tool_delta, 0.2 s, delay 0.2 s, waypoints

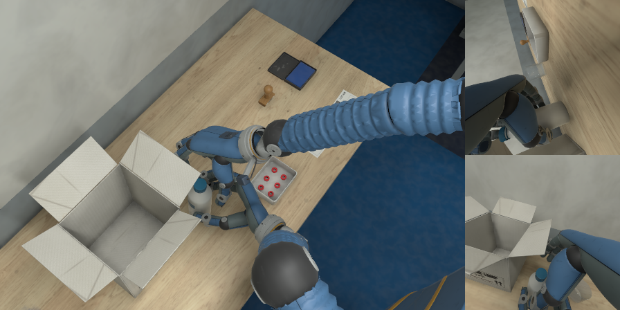R -39 1119 520, -20 95 -23, -75 0 66, 115, tips 27 3 198, 42 146 200, 11 144 200, -18 64 106. L -36 1252 519, -94 31 12, -13 0 -99, 60, tips 26 -31 198, 36 -117 200, 7 -117 200, -22 -115 194. Camera 1329, 3 88 47, 100 -4 0

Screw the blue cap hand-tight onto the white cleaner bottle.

R499500506500499500492t500507500i500496500m500496500r500500497 L501499499500500500485t503473495i501514497m500508498r501502499
